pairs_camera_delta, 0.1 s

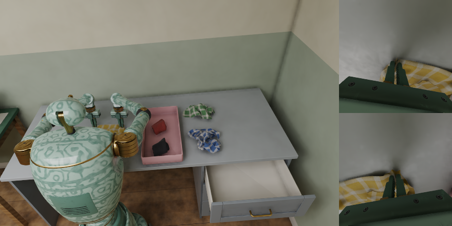R -345 88 1703, 5 89 46, 100 -1 -10, 6. L -543 90 1721, 6 89 46, 100 -5 -5, 7. Base. Camera 1179, -7 -75 -66

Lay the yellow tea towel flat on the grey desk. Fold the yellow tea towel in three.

R: position x=-1 y=+2 z=+2 rotation rx=-0.1 ry=-0.1 rz=+0.1 grip=+1 | L: position x=+1 y=+2 z=+2 rotation rx=-0.2 ry=+0.0 rz=-0.1 grip=+1 | base forward=+0 left=+0 turn_left=+0.0
